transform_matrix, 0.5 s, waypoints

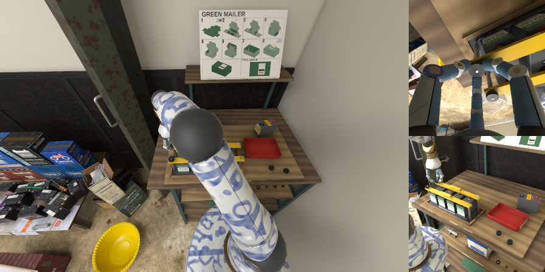R 475 284 989, 0 0 -100, -82 -58 0, 22, tips 0 -19 146, 16 9 146, -16 10 146. Base. Camera 19 148 1548, 67 -3 -74, -4 -100 0
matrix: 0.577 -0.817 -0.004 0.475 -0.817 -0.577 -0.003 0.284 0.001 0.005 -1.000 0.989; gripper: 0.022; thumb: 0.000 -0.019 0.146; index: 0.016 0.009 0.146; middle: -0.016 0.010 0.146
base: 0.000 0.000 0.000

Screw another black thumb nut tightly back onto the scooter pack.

matrix: 0.920 -0.391 -0.001 0.475 -0.391 -0.920 -0.006 0.284 0.001 0.006 -1.000 0.990; gripper: 0.026; thumb: 0.000 -0.022 0.146; index: 0.019 0.011 0.146; middle: -0.019 0.011 0.146
